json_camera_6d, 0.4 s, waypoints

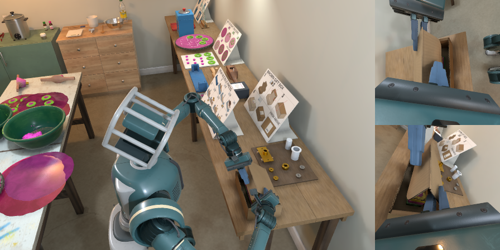R 332 290 1278, 22 -29 93, 65 -67 -36, 8. L 264 249 1317, 40 91 8, -85 34 41, 0. Base. Camera 1156, -6 -80 -60
{"right": {"position": [0.332, 0.290, 1.278], "rotation": [-0.729, -0.684, -0.040, 0.649, -0.670, -0.361], "gripper": 0.008}, "left": {"position": [0.264, 0.249, 1.317], "rotation": [-0.347, 0.237, -0.907, -0.847, 0.337, 0.412], "gripper": 0.000}, "base": [0.000, 0.000, 0.000]}

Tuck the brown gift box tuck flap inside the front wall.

{"right": {"position": [0.319, 0.306, 1.288], "rotation": [-0.839, -0.543, 0.034, 0.470, -0.755, -0.457], "gripper": 0.006}, "left": {"position": [0.259, 0.277, 1.338], "rotation": [-0.339, 0.246, -0.908, -0.847, 0.340, 0.408], "gripper": 0.000}, "base": [0.000, 0.000, 0.000]}
